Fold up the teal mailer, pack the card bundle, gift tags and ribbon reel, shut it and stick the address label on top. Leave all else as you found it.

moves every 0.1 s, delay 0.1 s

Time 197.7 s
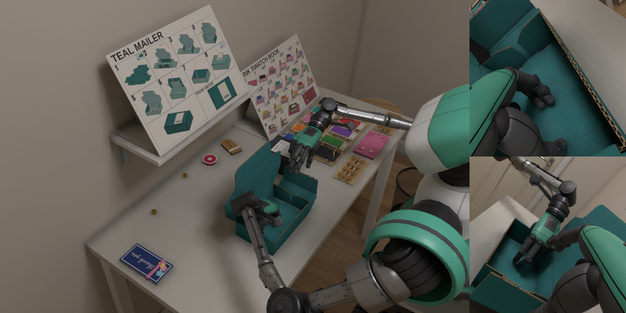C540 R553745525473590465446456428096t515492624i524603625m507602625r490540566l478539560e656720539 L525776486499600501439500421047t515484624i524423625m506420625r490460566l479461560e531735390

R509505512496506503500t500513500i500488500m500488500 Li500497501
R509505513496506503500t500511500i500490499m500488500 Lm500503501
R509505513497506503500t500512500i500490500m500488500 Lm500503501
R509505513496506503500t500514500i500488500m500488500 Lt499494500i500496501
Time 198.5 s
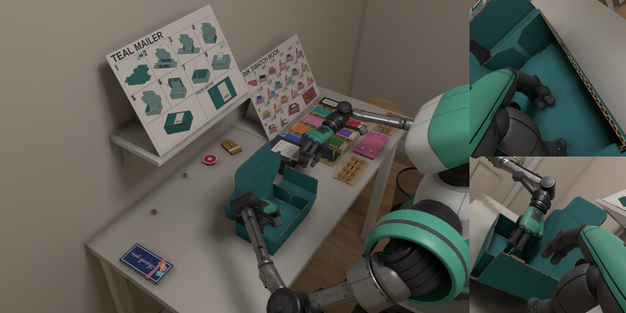C540 R561748534458583462439444444049t515516624i523580625m506579625r490540565l479539559e670721536 L525776486500600501439501421046t515484624i524424626m506421626r490460566l479461560e531735390

R505510508496505504500t500503500i500497500m500498500 Lt499496500m500503500
R504511507496506504500t501518497i499491499m500492498r500500498l500500498 Li500493500
R503513505497506504500t500502500i500498500m500499500r501500500l500501500
R502514504497506503500t500506499i500496500m500496500r501500500l500500499 Lt499496500
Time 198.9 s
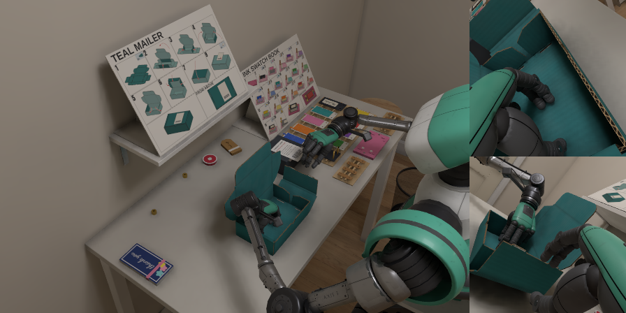C540 R563752536450578462439437452032t515526623i523573625m506573624r490540565l479539559e674722534 L525776486500600501439500421047t515484624i523421625m506421625r490460566l479461560e531735390

R501514504497506503500t500492502i501503501m500503502l500500501
R500515503496506504500t500495501m500502501r500500501 Lt499497500i500496500
R500516502496506504500
R500517502497506504500 Li501497500m499503500
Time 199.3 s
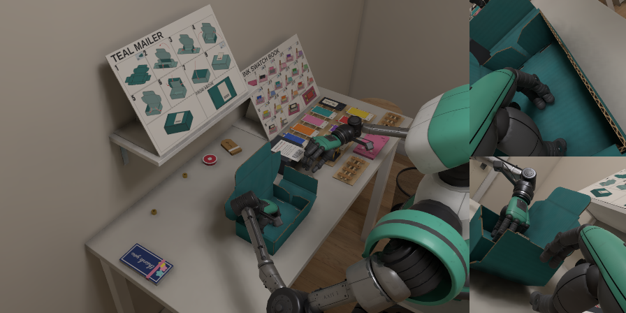C540 R564758537443573463439432461042t515519625i524576626m506576625r490540566l478539559e677725531 L525776486499600501439500421048t515484624i523420625m506421625r490460566l479461560e531735390

R495514496498504503500e501516488
R486511484 Lm499503500
R480509476 Li501499501
R479507474 Lt499497500
